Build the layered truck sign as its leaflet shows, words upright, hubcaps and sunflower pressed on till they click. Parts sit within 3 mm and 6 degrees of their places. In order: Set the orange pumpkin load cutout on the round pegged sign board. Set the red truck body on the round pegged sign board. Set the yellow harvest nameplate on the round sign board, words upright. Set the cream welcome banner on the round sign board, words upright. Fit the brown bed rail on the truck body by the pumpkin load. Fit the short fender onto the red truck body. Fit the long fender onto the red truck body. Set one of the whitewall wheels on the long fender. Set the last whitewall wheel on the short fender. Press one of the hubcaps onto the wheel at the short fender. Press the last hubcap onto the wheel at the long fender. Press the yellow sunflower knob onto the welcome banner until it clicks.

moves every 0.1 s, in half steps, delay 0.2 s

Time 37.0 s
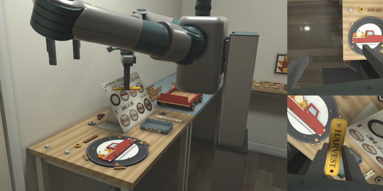C517 R481592571500600500478500598033e496505652 L430542489500600500535500593128e451501411

R543522343499412498500e418518340
R540538351500416500500
R537562366498424501500
R528598403498446501500
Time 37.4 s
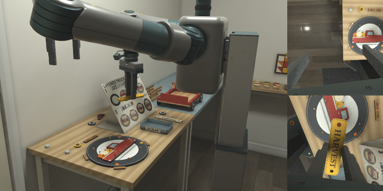C517 R487595545500600501434500575033e479507626 L430542489500600500536500593128e450500411

R518628443498468501500
R509650476498486501500
R506660495498494501500
R503656501
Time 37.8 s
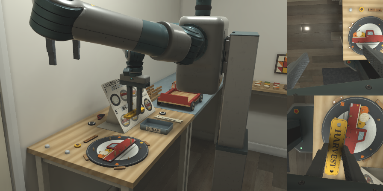C517 R492609527500600501412500548033e472518606 L430542489500600500536500593128e450500411

R504646503
R503620501
R504590503
R504554503
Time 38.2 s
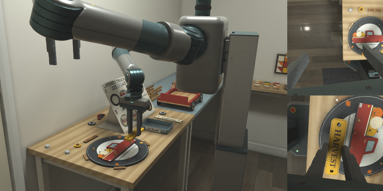C517 R492634526501600501411500545033e472538602 L430542489500600500536500593128e450500411

hold
hold
hold
hold
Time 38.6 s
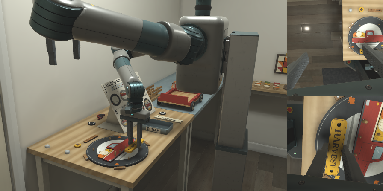C517 R492646526500600500411500545033e474546602 L430542489500600500535500593128e450500411

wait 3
R504500503
hold
hold
R503498501
hold
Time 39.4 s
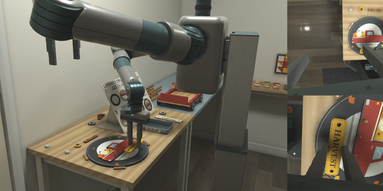C517 R492647526500600500411500545033e474546602 L430542489500600500535500593128e450500411

hold
R503508501
R503520501498500501500
R504530500
R503532501
R503528501
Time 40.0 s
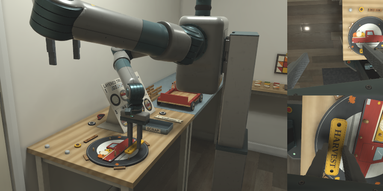C517 R493649526500600500411500545033e474547602 L430542489500600500536500593128e450500411

R503524501
R503524501
R503524501
R503518501
